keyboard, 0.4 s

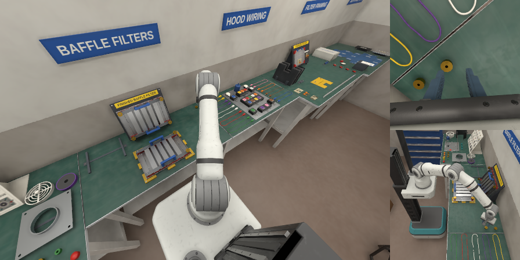R 53 707 808, -1 100 -1, 0 -1 -100, 39. Base. Camera 769, 0 77 64, 100 0 0

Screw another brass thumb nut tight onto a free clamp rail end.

> d4 f3 w16 q3
